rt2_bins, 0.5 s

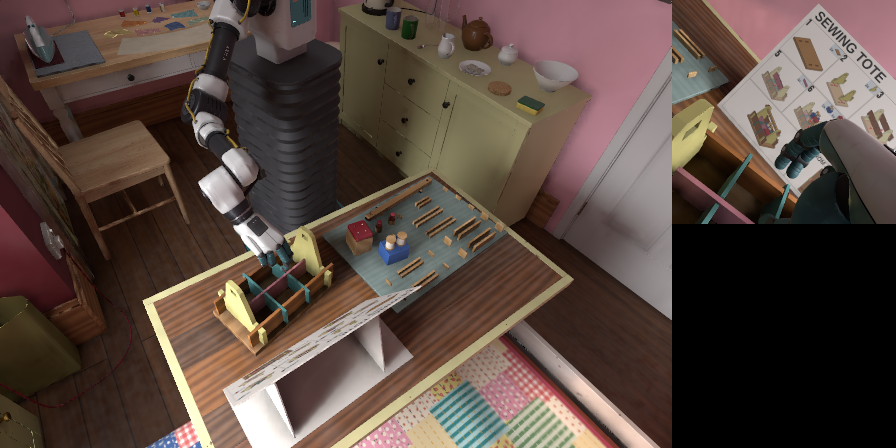R 522 -554 170, 10 4 -99, 99 11 10, 43, tips 15 18 124, 23 77 125, 6 76 125, -10 40 66, -22 39 60. Base. Camera 1019 -919 966, -43 51 -74, 74 67 3

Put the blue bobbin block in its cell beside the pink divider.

0 162 206 163 127 135 98 140 128 128 128 128 128 128 129 128 128 128 128 128 128 128 128 128 128 128
